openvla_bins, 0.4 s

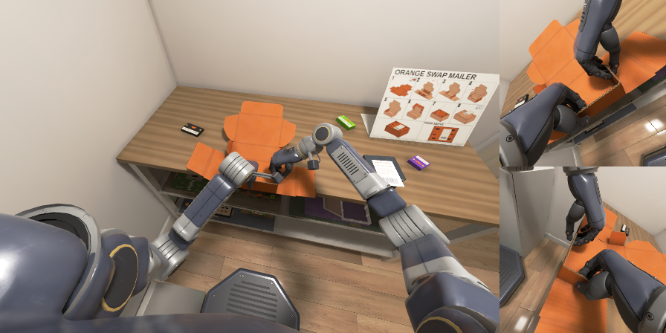R 111 40 686, -3 71 70, -96 -22 17, 0, tips 15 39 124, 21 52 125, 4 52 125, -12 47 121, -28 49 109. L 4 63 660, -1 66 75, -21 73 -64, 5, tips 15 -37 124, 21 -58 126, 4 -56 126, -12 -56 122, -28 -56 109. Base. Head 12 53. Camera 615, 0 -60 -80

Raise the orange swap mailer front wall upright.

128 128 128 128 128 128 0 128 128 128 128 128 128 128 127 128 128 128 128 128 128 128 128 128 128 128 128 128 0 128 125 128 128 129 128 128 126 128 128 128 128 128 129 128 128 128 128 128 128
